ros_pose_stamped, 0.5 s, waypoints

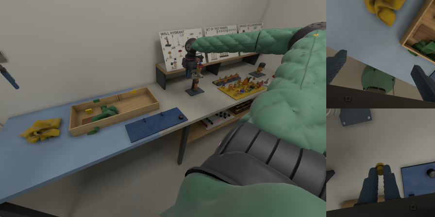R 618 -749 994, 0 1 -100, -97 23 0, 11. L 857 158 1147, 0 0 -100, 0 -100 0, 110. Head -42 41. Camera 124 -61 1409, 56 -50 -66, -67 -74 0
right_pose: {position: {x: 0.6181, y: -0.7490, z: 0.9935}, orientation: {x: -0.621, y: 0.784, z: 0.003, w: 0.002}}
right_gripper: {position: 0.0107}
left_pose: {position: {x: 0.8572, y: 0.1580, z: 1.1467}, orientation: {x: -1.000, y: 0.000, z: 0.001, w: 0.001}}
left_gripper: {position: 0.1100}
head: {pan: -0.734, tilt: 0.714}

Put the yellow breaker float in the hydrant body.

right_pose: {position: {x: 0.6433, y: -0.8446, z: 1.0096}, orientation: {x: -0.611, y: 0.791, z: -0.001, w: -0.002}}
right_gripper: {position: 0.0001}
left_pose: {position: {x: 0.8572, y: 0.1579, z: 1.1467}, orientation: {x: -1.000, y: 0.000, z: 0.001, w: 0.002}}
